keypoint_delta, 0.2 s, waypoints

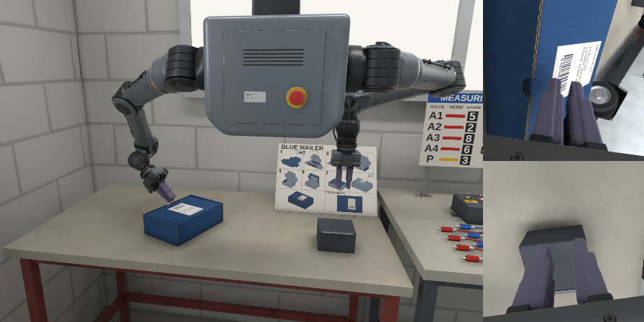R 365 407 1210, 0 100 0, 99 0 -11, 23. L -276 490 1300, 68 57 -47, 47 -82 -33, 9. Base. Camera 599, 0 26 97, 100 0 0

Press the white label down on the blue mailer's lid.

R500500500 L498499502501496498497504501 B500500500
